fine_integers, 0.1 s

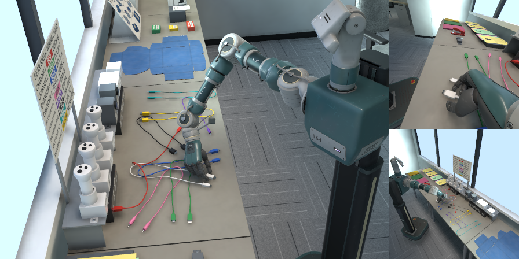R 257 -397 16, -28 36 -89, 79 61 0, 17, tips 15 25 124, 15 69 125, 6 44 74, -10 40 66, -22 40 59. Base. Camera 1038 721 1168, -45 -69 -57, -82 58 -5
25716,-39672,1639,-11852,-24244,-2876,1686,1499,2461,12427,1535,6902,12546,638,4392,7389,-987,4031,6621,-2162,3960,5919,0,0,0

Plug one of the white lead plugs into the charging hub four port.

25717,-39653,1468,-11873,-24244,-2864,1634,1512,2549,12427,1530,6738,12543,627,4417,7355,-989,4032,6623,-2156,3968,5900,1,-5,-3
